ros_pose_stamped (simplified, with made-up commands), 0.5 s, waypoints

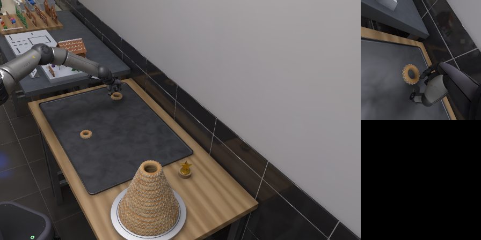R 654 -315 52, 0 0 -100, 99 -12 0, 12, tips 14 22 91, 14 57 91, 6 36 62, -9 34 55. Base. Camera -652 -1095 1022, 77 23 -60, 35 -93 9
pose: {position: {x: 0.6536, y: -0.3153, z: 0.0518}, orientation: {x: -0.749, y: -0.662, z: 0.002, w: 0.000}}
gripper: {position: 0.0121}
thumb: {thumb_x: 0.0144, thumb_y: 0.0219, thumb_z: 0.0909}
index: {index_x: 0.0144, index_y: 0.0569, index_z: 0.0912}
middle: {middle_x: 0.0055, middle_y: 0.0363, middle_z: 0.0620}
ring: {ring_x: -0.0087, ring_y: 0.0341, ring_z: 0.0552}
base: {forward: 0.0000, left: 0.0000, turn_left: 0.000}

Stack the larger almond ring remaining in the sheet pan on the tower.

pose: {position: {x: 0.6655, y: -0.3057, z: 0.0004}, orientation: {x: -0.743, y: -0.669, z: -0.001, w: 0.002}}
gripper: {position: 0.0120}
thumb: {thumb_x: 0.0145, thumb_y: 0.0220, thumb_z: 0.0909}
index: {index_x: 0.0143, index_y: 0.0569, index_z: 0.0912}
middle: {middle_x: 0.0055, middle_y: 0.0363, middle_z: 0.0615}
ring: {ring_x: -0.0087, ring_y: 0.0341, ring_z: 0.0553}
base: {forward: -0.0001, left: -0.0001, turn_left: 0.000}
